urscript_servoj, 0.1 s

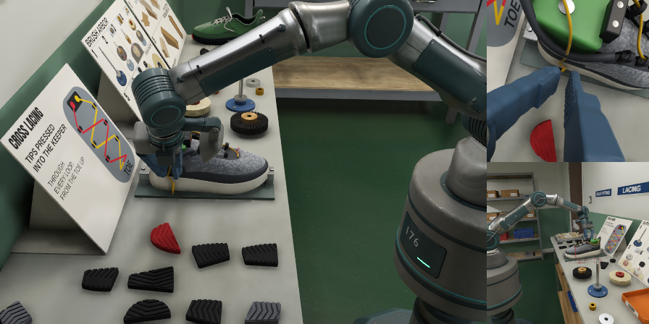R joints 6 51 63 -28 75 -67, 691 -187 937, -15 -44 -88, -94 34 -1, 12. Torso joints 118. Base. Camera 849 650 1502, -29 -79 -54, -94 34 2
servoj([0.1099, 0.8816, 1.0983, -0.4919, 1.3043, -1.1627])
rq_move(221)
set_torso([0.118])
set_base([0.000, 0.000, 0.0000])

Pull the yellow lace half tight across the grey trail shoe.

servoj([0.1111, 0.8675, 1.0686, -0.4879, 1.3428, -1.1859])
set_base([0.000, 0.000, 0.0001])
